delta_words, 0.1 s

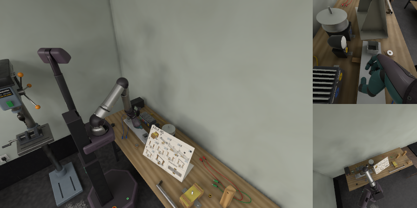R -191 1143 1251, 30 86 41, 33 31 -89, 14, tips 17 27 106, 17 67 108, 6 44 74, -10 40 66, -21 39 60. Base. Camera 1229, -2 57 82, 100 3 0

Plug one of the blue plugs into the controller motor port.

R left 6 up 2 near 18 tipaway 8 cw 9 tipright 1 close 1t500500500i500500500m500500500r500500500l500500500 B500500500
